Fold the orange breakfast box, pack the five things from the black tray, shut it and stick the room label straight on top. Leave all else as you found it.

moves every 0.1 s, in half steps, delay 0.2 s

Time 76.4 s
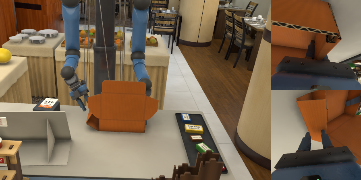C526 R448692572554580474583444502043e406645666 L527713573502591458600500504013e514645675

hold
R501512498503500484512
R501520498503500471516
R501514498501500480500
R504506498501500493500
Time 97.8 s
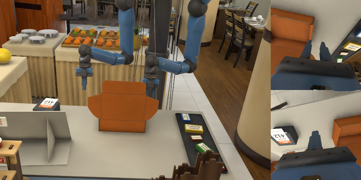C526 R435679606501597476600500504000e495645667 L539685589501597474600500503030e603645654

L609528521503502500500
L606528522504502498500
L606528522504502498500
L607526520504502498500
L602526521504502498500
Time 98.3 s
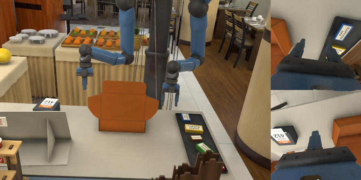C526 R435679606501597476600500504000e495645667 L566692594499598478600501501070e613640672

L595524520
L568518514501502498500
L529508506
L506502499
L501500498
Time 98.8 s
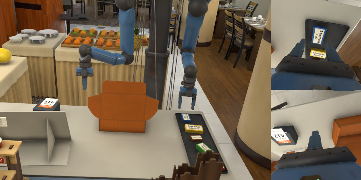C526 R435679606501597476600500504000e495645667 L592698599499598481600501499070e596634690

hold
hold
hold
L501498498
hold
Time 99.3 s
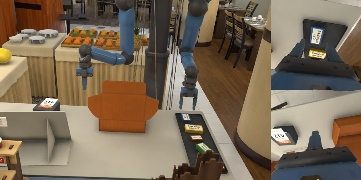C526 R435679606501597476600500504000e495645667 L592698599499598481600500499070e597634690

hold
L500506500
L500536503500496500500
L501564506500494500500
L499564504
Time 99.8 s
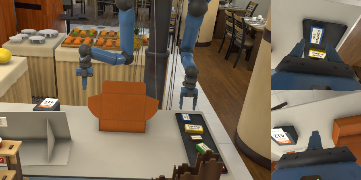C526 R435679606501597476600500504000e495645667 L593700599500598481600500499070e597635690

L499550502
L500530500
L500514500
L500506500
hold
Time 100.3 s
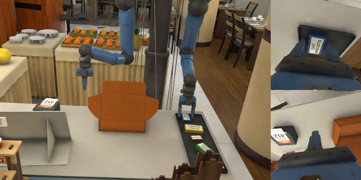C526 R435679606501597476600500504000e495645667 L593713600500598481600500501070e597635688

hold
L500498500500500500470
hold
hold
hold
hold
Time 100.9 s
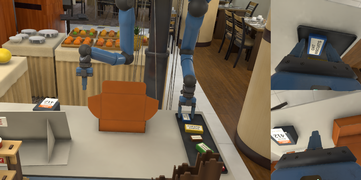C526 R435679606501597476600500504000e495645667 L592714600500598481600500501070e597635688

hold
hold
hold
L502464501
L494430498
L460432480
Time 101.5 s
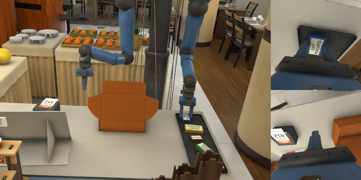C526 R435679606501597476600500504000e495645667 L593711600500598481600500501048e597635689

L422452463
L404462456
L402464456
L398468458
L397470462
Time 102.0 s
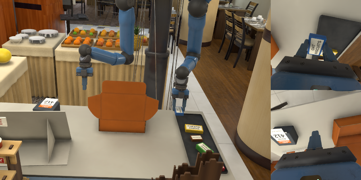C526 R435679606501597476600500504000e495645667 L576697593501598481600499501048e607638679

L394472466
L393474467
L393478467
L394482466
L394488466
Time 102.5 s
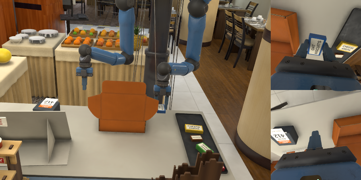C526 R435679606501597476600500504000e495645667 L544689582501598481600499501048e598645651

L394494466
L397502462
L405508462
L442506476
L481502492499498502500
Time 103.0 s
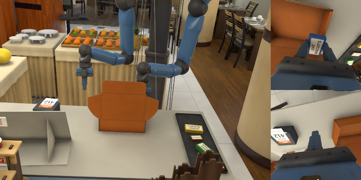C526 R435679606501597476600500504000e495645667 L516689572501598481600499501048e577643633

hold
hold
hold
hold
L501538496
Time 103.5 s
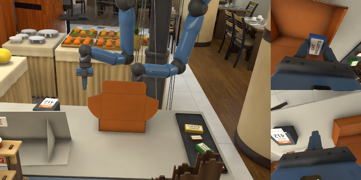C526 R435679606501597476600500504000e495645667 L513689571500598481600500502048e575642632

L502576494
L505584494
L503574493
L501560493
L499548494
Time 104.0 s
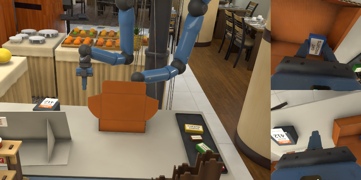C526 R435679606501597476600500504000e495645667 L514704570501598481600499502048e576642632

L500532497
L500518500500500500514
L500506500500500500509
hold
hold
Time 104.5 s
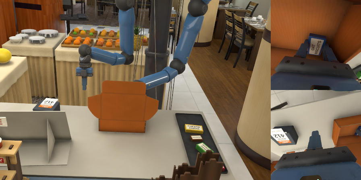C526 R435679606501597476600500504000e495645667 L514714569501598481600500502048e574642630

hold
hold
hold
hold
L502454501
L502406501
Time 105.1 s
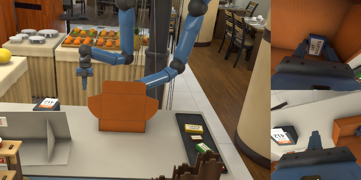C526 R435679606501597476600500504000e495645667 L514714569501598481600500502057e574642630

L500390500
L506398502500496500520
L544430512500478500500
L586464524501458498500
L608486526501450498500
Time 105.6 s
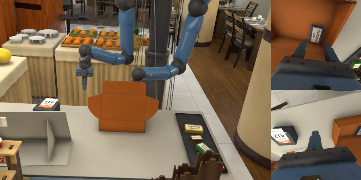C526 R435679606501597476600500504000e495645667 L514693569500598480600500503057e576642631

L614494521500446500500
L615500514500444500500
L612506508501444498500
L610512504501444498500
L611516500500444500500
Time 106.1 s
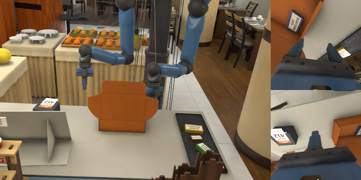C526 R435679606501597476600500504000e495645667 L542688574508598483588501547077e590645642

L610520494498444499500
L610522491500444497500
L610524489501444498500
L608524484500444500500
L608522482498442499500
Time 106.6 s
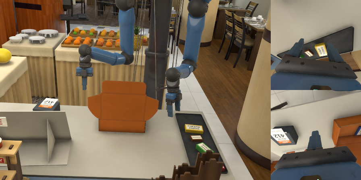C526 R435679606501597476600500504000e495645667 L575693573516598491548500588077e596645651

L599520483500446497500
L563512489500466497500
hold
hold
hold
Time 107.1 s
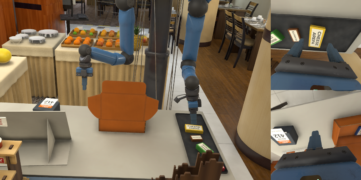C526 R435679606501597476600500504000e495645667 L597698569519598499508500600077e595645649

hold
L503534500
L504568501
L504566501
L500548500
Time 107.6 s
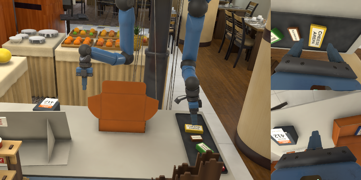C526 R435679606501597476600500504000e495645667 L597701569519598498508500600077e595645649

L500530500
L500516500
L500506500
hold
hold
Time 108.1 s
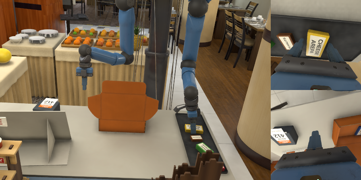C526 R435679606501597476600500504000e495645667 L598714569519598499508500600077e595645649

L500500500500500500471
hold
hold
hold
hold
hold
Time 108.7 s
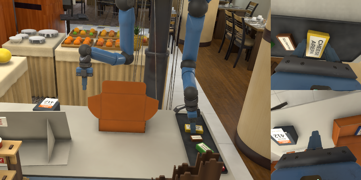C526 R435679606501597476600500504000e495645667 L598714569519598498508500600058e595645649

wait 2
L500462500
L493428502500504500500
L453430511500522500500
L411446518500544500500
L390456521500552500500
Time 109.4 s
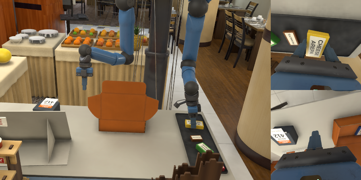C526 R435679606501597476600500504000e495645667 L594703570519598497515501599057e595645651

L384462522502550501500
L383466521502546501500
L382468518502544501500
L382472518502544501500
L381474517502544501500
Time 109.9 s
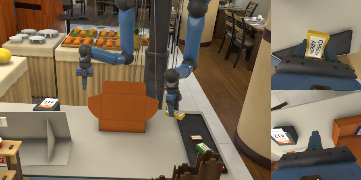C526 R435679606501597476600500504000e495645667 L563692576516598489557500582057e596645649

L378476514502544501500
L377480511502546501500
L377486506502546501500
L375490502502546501500
L374496493500548503500
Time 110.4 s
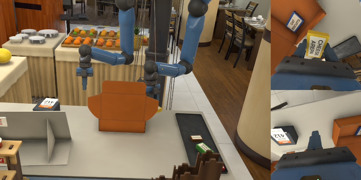C526 R435679606501597476600500504000e495645667 L534687580511598484583499555057e588645641

L375502486500550503500
L380512477499552502500
L390520470499550502500
L431514480502532501500
L475502493
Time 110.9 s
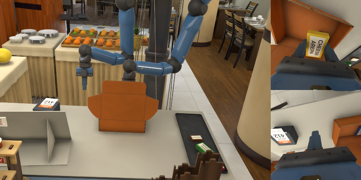C526 R435679606501597476600500504000e495645667 L501688576503598481599499512057e568640630

L498498499499504502500
hold
hold
L498538499500498500500
L498576493
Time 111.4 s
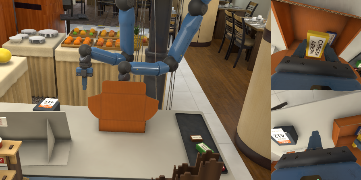C526 R435679606501597476600500504000e495645667 L495689575500598481600500502057e563637627

L499582492
L500572490
L501560493
L501548496
L500532497
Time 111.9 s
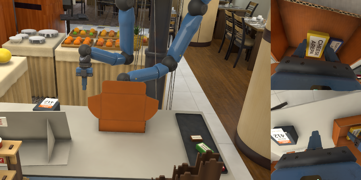C526 R435679606501597476600500504000e495645667 L495708573501598481600499503057e561637626

L500518497500500500514
L498506499500500500509
hold
hold
hold
